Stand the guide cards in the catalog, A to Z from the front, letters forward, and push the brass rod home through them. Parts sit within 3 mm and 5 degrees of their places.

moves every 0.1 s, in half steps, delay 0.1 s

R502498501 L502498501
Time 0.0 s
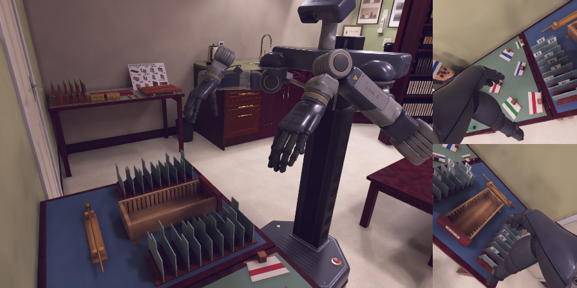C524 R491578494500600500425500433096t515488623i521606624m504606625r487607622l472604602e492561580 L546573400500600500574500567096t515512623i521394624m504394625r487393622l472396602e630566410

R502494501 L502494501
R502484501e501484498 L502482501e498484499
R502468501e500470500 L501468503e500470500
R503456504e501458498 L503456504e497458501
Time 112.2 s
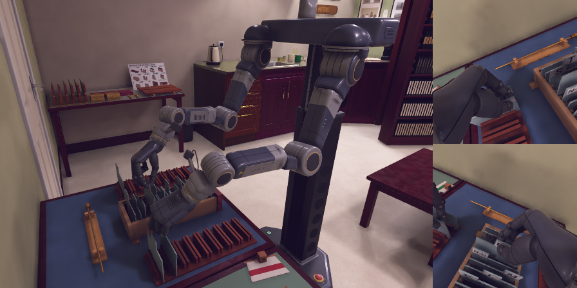C524 R448616437513594467414494450000t515539624i523552625m506552625r490543556l478541551e511590528 L466627400479594527586505550000t515462625i524447626m506446625r490460566l479461559e567591436

Lt502485494i498508497m500504497r500500497l500500497
L500498500t502482493i497509496m499507497
Lr500500497l501500497
Li497510496r500500497l501499498
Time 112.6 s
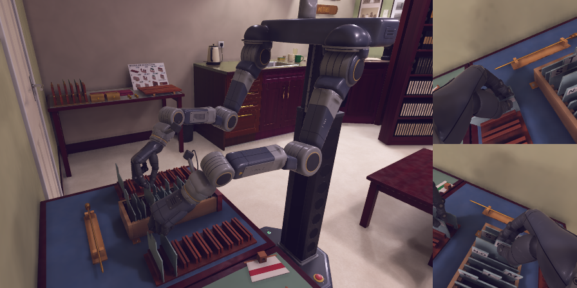C524 R448616437513594467414494450000t515539624i523552625m506552625r490543556l478541551e511590528 L466627400479594527586505550000t515460624i524447626m506446625r490460563l479461556e567591436

Lt502484494r500500497l501499498
Lr500500497l500500498
L504498502
Lr500499497l500500498
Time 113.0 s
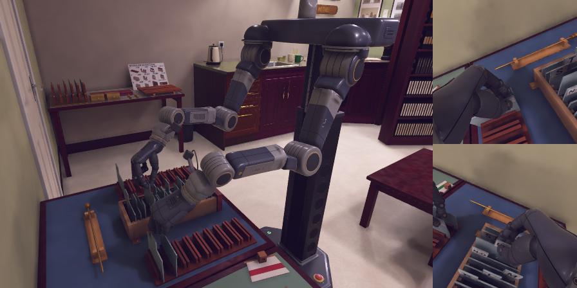C524 R448616437513594467414494450000t515539624i523552625m506552625r490543556l478541551e511590528 L466627400479594527586505550000t515460624i524447626m506446625r490460559l479460554e567591436

hold
L502498501
Lr499499499l500499499
R501502503 L502496501
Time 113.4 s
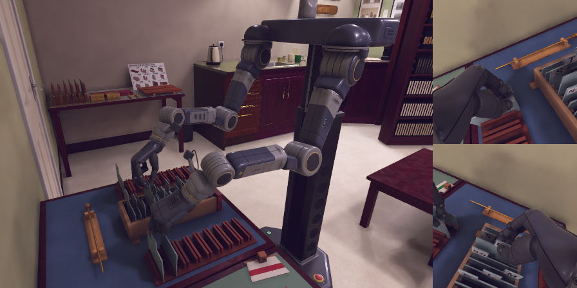C524 R448616437513594467414494450000t515539624i523552625m506552625r490543556l478541551e511590528 L466627400479594527586505550000t515460624i524447626m506446625r490459557l479460552e567591436

R501514503 L502492501
R502528501 L500484500r500499499l500499499
R504536502 L499470502
R504538502 L501458503
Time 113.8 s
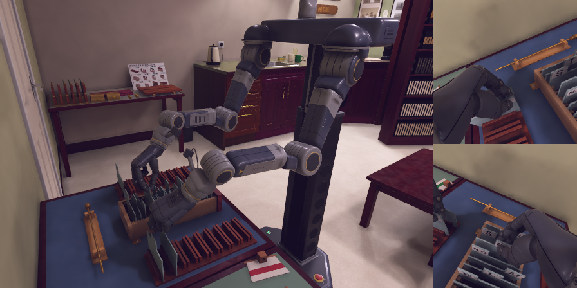C524 R448622437513594467414494450000t515539624i523552625m506552625r490543556l478541551e512591529 L466623400479594527586505550000t515460624i524447626m506446625r490458556l478458551e567591436

R502528501 L502452501
R502518501t500514495i499493498 L502456501
L501474503
hold
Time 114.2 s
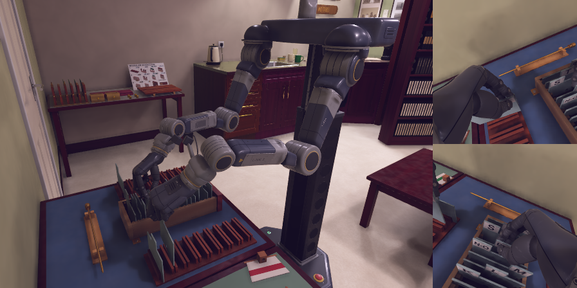C524 R448627437513594467414494450000t515539624i524552625m506552625r490543556l478541551e513591529 L466615400479594527586505550000t515460624i524448626m506446625r490458556l478458551e566590435

L501498503
hold
Rt500510497i499495498m500495498
Rt500504499i500498499m500498499 L501490503
Rt500499500i500501500m500501500 L500482504
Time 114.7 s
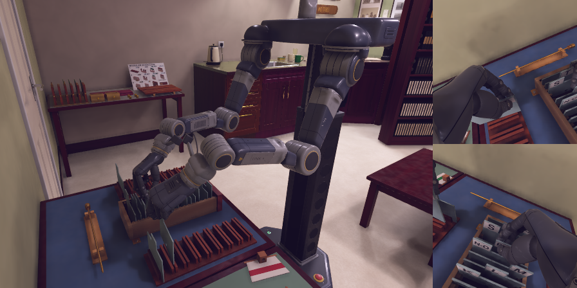C524 R448627437513594467414494450000t515539624i524552625m506552625r490543556l478541551e513591529 L466615400479594527586505550000t515460624i524448626m506446625r490458556l478458551e565590434

Rt500498500i500502500m500502500 L498468508502500501500
Rt500497500i500503500m500503500 L496458512
R501498503t500496500i500504500m500504500 L494452513502498501500
R501494503t500495500i500507500m500506500r500498504l500499501 L492452516
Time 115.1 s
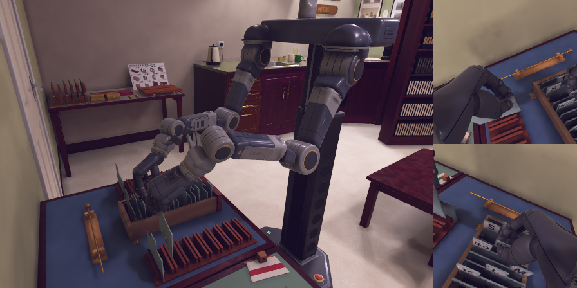C524 R448627437513594467414494450004t515536624i524555625m506555625r490543556l478541551e513591529 L465608402478594528586505550000t515460624i524448626m506446625r490458556l478458551e563588434

R501480503t500498500m500505500r500499503l501498505 L489454521503498499500
R501466503t500499500r500498507l500499504 L488462530503498499500
R497454505m500502500r500499504l500499503 L480466541502498501500
R491448513l500500502 L472472551504498502500
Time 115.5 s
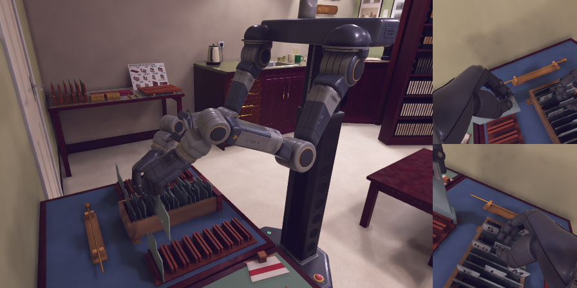C524 R448622437513594467414494450013t515533624i524561625m506561625r490541561l478540555e512591528 L462598407478593529585504552000t515460624i524448626m506446625r490458556l478458551e560586434

R473458536r500500502 L469482558
R455474558l501500502 L466492564503498499500
R444488573r500500502 L463496564504498500500
R437494578r500500502l500500502 L463498564504498502500
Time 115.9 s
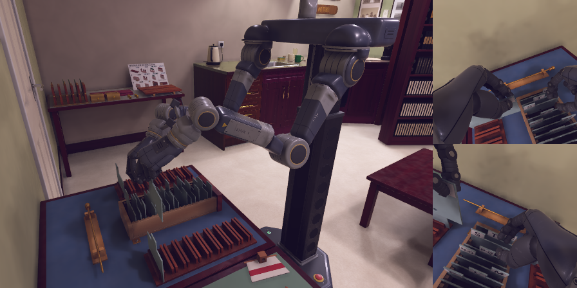C524 R440614446513594467414494450014t515532624i524561625m506562625r490540564l479539557e509590532 L454595420477592531584503553000t515460624i524448626m506446625r490458556l478458551e555584437

R436498580r500500502l500500502 L466502564502498501500
R435498582500502500500 L466504564502498501500
R435498582 L469512558504498502500
R436498580 L472522551504498502500
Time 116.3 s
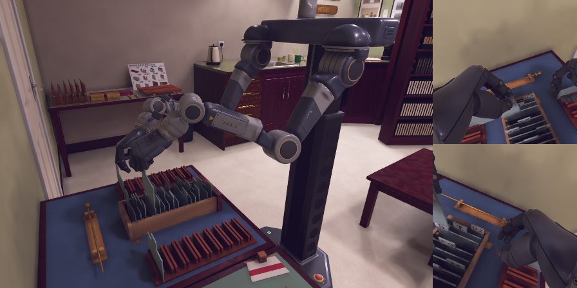C524 R425614464513594467413494450014t515532624i524561625m506562625r490540566l478539559e503589537 L446596434476591533584502555000t515460624i524448626m506446625r490458556l478458551e551583442

R437498578502500501500 L479534543
R439500577 L483542534
R452508561 L490548524
R468520542 L495546515
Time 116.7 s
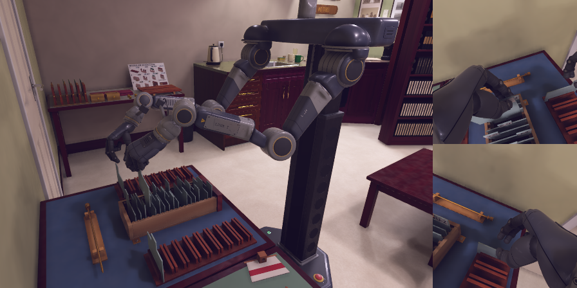C524 R411614481513594468413494450014t515532624i524561625m506562625r490540566l478539560e497585541 L440605443476591534583501555000t515460624i524448626m506446625r490458556l478458551e550584446

R481536524 L498536508
R491546509 L503526504
R499544502 L504518500
R503534499 L504514497
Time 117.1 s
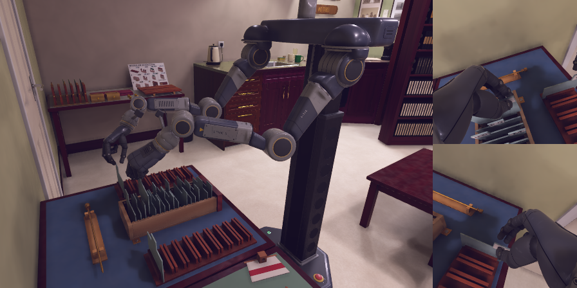C524 R407623486513594468414494450014t515532624i524561625m506562625r490540566l478539560e496584541 L440612444476591534583501555000t515460624i524448626m506446625r490458556l478458551e551585447

R503518499
R503504499 L503500499t502485494m500507496r500499500
R503498499500500500500
hold
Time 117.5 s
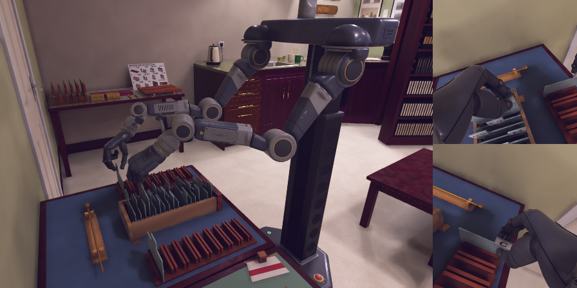C524 R407627486513594468413494450014t515532624i524561625m506562625r490540566l478539560e496584541 L440614444476591534583502555000t515460624i524448626m506446625r490457556l478458551e551585447

hold
hold
R504496497 L503498499
L504498497
hold
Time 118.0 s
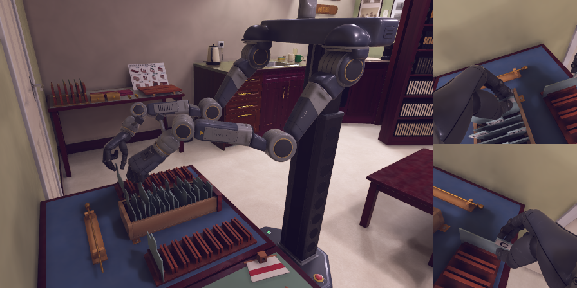C524 R407627485513594468413495450014t515532624i524561625m506562625r490540566l478539560e496584541 L440614444476591534583502555000t515460624i524448626m506446625r490457556l478458551e551585447

R504498500
hold
hold
Rt500504500i500495500m500495500 L505498498499498497500e496494491
L506500496497496496500
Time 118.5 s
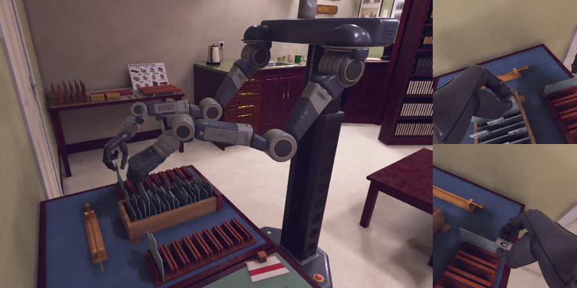C524 R407627485513594468413495450010t515534624i524559626m506559625r490540566l478539560e496584541 L440614444477591533583501556000t515460624i524448626m506446625r490457556l478458551e551585446

Rt500504500i500494500m500495500 L502502501494498495500
R501498498t500504500i500494500m500495500 L498506508492500494500
Ri500494500m500495500 L496510509493500496500
Rt500504500m500495500 L498512508495500497500
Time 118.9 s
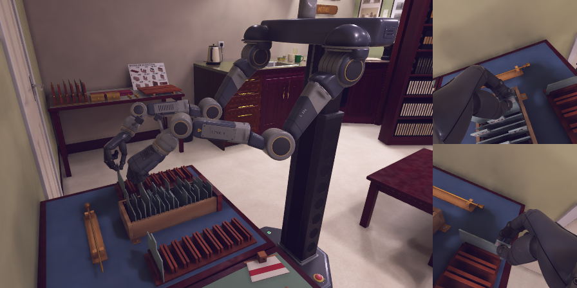C524 R407627485513594468413495450001t515537624i524553626m506554626r490540566l478539560e496584541 L439616444480594529582501557000t515460624i524448626m506446625r490457556l478458551e550584447

Rt501503499i499497499m500499499 L500506504
Rt501509497i498496498m500497498r500500498l501500498
Rt502515494i498493497m499495496r500500497
Rt502515494r500500497l501500497
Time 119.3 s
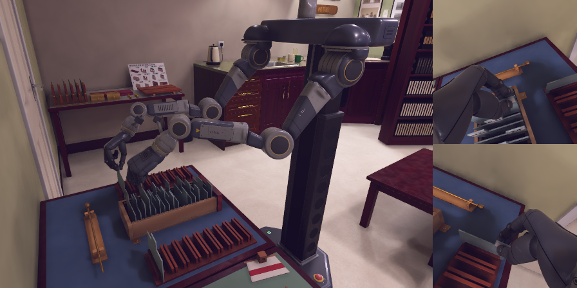C524 R407627485513594468413495450000t515539624i524552626m506553625r490540564l479539558e496584541 L439617445480594528582501557000t515460624i524448626m506446625r490457556l478458551e549584447

R502496501t502515495i498491497m499493497r500500497 L503500499
R502490501r500500497l500500498 L504512500
R500484500r500500497l500500498 L504528500
R501470498r500500497l500500498 L502536501
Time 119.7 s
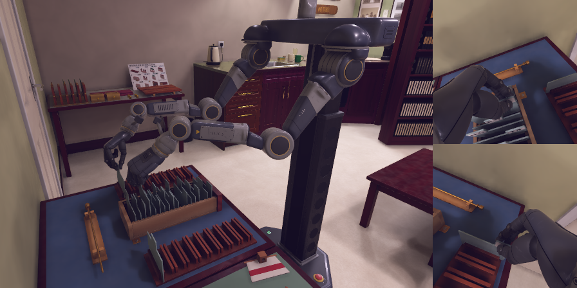C524 R407625485513594468413495450000t515539624i524552626m506552625r490540561l479540555e495584541 L439620445480594528582501557000t515460624i524448626m506446625r490457556l478458551e550584447

R503458499 L502538501
R504452500r500501497l500501498 L504530500
R504456500 L504518500
R502472501 L503508499
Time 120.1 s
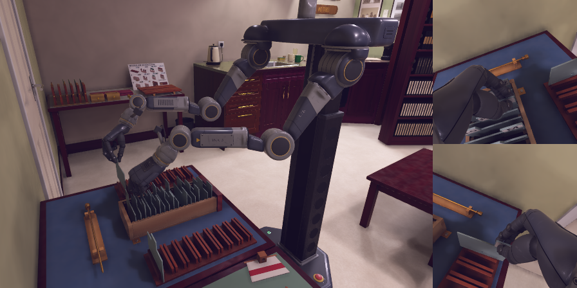C524 R407616485513594468413494450000t515539624i524552626m506552625r490541558l479540553e495583541 L439627445480594528583501557000t515460624i524448626m506446625r490457556l478458551e550585448

R502490501r499501499l500501498
hold
hold
Rt501515494r500501499
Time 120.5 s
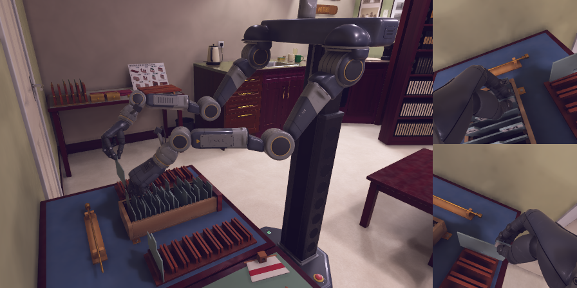C524 R407615485513594468413495450000t515539624i524552626m506552625r490542557l478541551e494583541 L439627445480594528582501557000t515460624i524448626m506446625r490457556l478458551e550585448

hold
R504490497 Lt501492497i499505498m500503498
R504474496 Lt500499500i500501500m500501500
R505454494502500501500 Lt500501500i500498500m500499500
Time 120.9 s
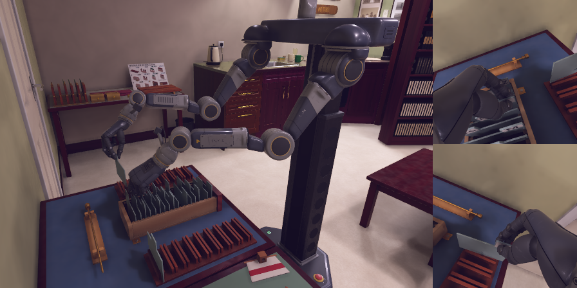C524 R407611484513594468413495450000t514539624i524551626m506553625r490542556l478541551e494582541 L439627445480594528582501557000t515461625i525447626m506446625r490457556l478458551e550585448

R509438491 Lt500502500i500497500m500497500
R511428487502502501500 L504498500t500503500i500496500m500496500
R511426487e481480497 Lt500506500i499491500m500493500r500501502l500501501
R520428487 L503486499i499493499m500496500r500500504l501503503
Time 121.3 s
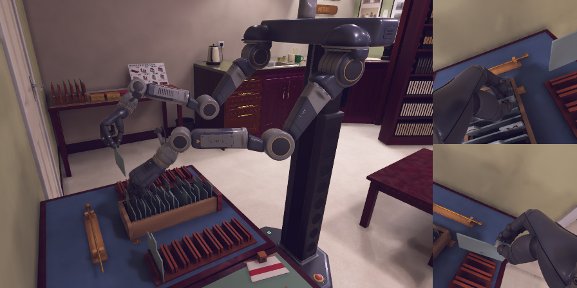C524 R408598482512594469413494451000t514539624i524551626m506553625r490542556l478541551e491580540 L439627445480594528582501557008t514465625i524443626m506441625r490457557l478458551e551585448

R536436487503502499500 L502472501r500502506l500501504
R561450481 L504458497501502503500i500499500r500501503l500501503
R586468480504500502500 L504448491r500500502l500499504
R603484482 L513452473499502502500r500500502l501501504
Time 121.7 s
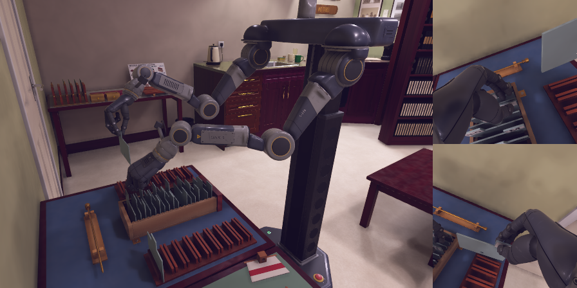C524 R420587479511595471412495452000t514539624i524551626m506553625r490542556l478541551e495582539 L439619444479594528583501556014t515468624i523438626m506439625r490459562l478460556e550584447

R608492480502502501500 L525464450l501501504
R608498480503502499500 L537482427500504500500r500500502
R608500480503500499500 L540492410499504502500r500500502
R608502480503500499500 L543496405
